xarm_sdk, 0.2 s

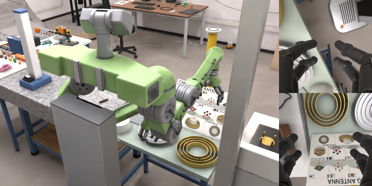R 587 -216 346, 0 0 -100, 0 100 0, 100, tips 18 -58 146, 18 58 147, -18 58 147, -18 -58 147. L 304 -18 161, 0 0 -100, -93 36 0, 31, tips 18 24 147, 18 -24 146, -18 -23 146, -18 24 146. Base. Camera -670 -668 1139, 70 51 -50, 58 -81 -2
right.set_servo_cartesian([587.2, -215.9, 345.5, 179.9, 0.0, 180.0])
right.set_gripper_position(674)
right.move_thumb(18.4, -58.1, 146.4)
right.move_index(18.4, 57.9, 146.9)
right.move_middle(-18.4, 57.9, 146.9)
right.move_ring(-18.4, -57.9, 146.9)
left.set_servo_cartesian([303.6, -17.5, 160.7, -179.9, 0.2, -111.4])
left.set_gripper_position(212)
left.move_thumb(17.9, 23.9, 146.5)
left.move_index(18.4, -23.6, 146.4)
left.move_middle(-18.4, -23.5, 146.3)
left.move_ring(-18.4, 24.1, 146.2)
base.move(0.0, 0.0, 0.0)

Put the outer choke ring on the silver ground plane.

right.set_servo_cartesian([586.4, -215.2, 345.7, 180.1, 0.0, 180.0])
right.set_gripper_position(677)
right.move_thumb(18.4, -58.3, 147.1)
right.move_index(18.4, 58.2, 146.9)
right.move_middle(-18.4, 58.2, 146.9)
right.move_ring(-18.4, -57.5, 146.9)
left.set_servo_cartesian([302.9, -16.8, 160.8, -179.8, 0.1, -111.4])
left.set_gripper_position(213)
left.move_thumb(18.0, 24.5, 146.5)
left.move_index(18.4, -23.5, 146.4)
left.move_middle(-18.4, -23.3, 146.3)
left.move_ring(-18.4, 23.9, 146.1)
base.move(-20.1, -7.5, -0.7)
